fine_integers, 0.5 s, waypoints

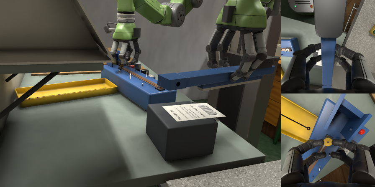R 515 -21 77, -1 3 -100, -87 -50 0, 17, tips 19 -16 131, 18 17 130, -18 14 130, -18 -13 130. L 483 396 160, 0 0 -100, 1 100 0, 29, tips 18 22 146, 18 -23 146, -18 -23 146, -18 22 146. Base. Camera 926 731 292, -50 -79 -35, -85 52 5
51453,-2143,7653,-27059,15633,349,1673,1855,-1622,13062,1842,1651,13036,-1842,1374,12970,-1842,-1269,12988,48271,39583,15992,116,31410,-33,2886,1820,2233,14583,1842,-2253,14559,-1842,-2264,14561,-1842,2223,14583,0,0,0

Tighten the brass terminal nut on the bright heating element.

53034,-1998,7646,-16945,26164,283,98,1855,-1422,12966,1842,1337,12896,-1842,851,12615,-1842,-723,12638,48271,39567,16108,117,31402,-18,1424,1812,-1076,12880,1942,2337,11759,-1742,2344,11759,-1742,-2366,11685,6,-2,0
